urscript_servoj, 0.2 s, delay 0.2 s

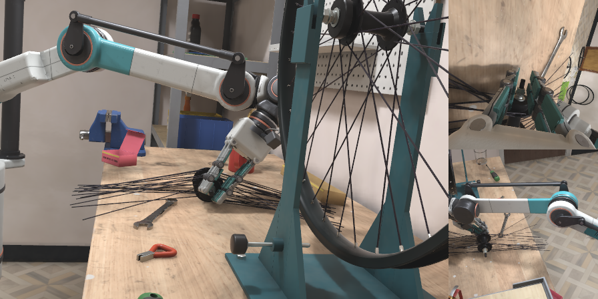R joints -18 67 99 -26 115 -121, 786 136 42, -28 -51 -81, -64 -53 56, 23. Torso joints 18. Camera 1302 -673 275, -52 84 -15, 84 54 10
servoj([-0.3091, 1.1689, 1.7211, -0.4568, 2.0040, -2.1186])
rq_move(206)
set_torso([0.018])

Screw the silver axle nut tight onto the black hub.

servoj([-0.2908, 1.0487, 1.7931, -0.3831, 1.8861, -2.0840])
